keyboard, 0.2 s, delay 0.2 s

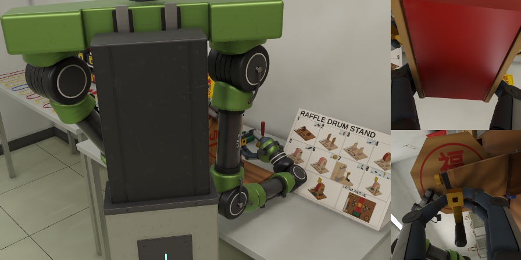R 152 732 1438, -69 6 72, -8 98 -16, 19, tips 0 -19 145, 12 16 145, -12 17 146. L 45 662 1527, 49 74 46, -69 0 73, 79, tips 0 48 145, 12 -48 147, -12 -48 146. Base. Camera 905, -1 43 90, 100 3 0

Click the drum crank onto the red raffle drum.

R> w2 x15 L> x15
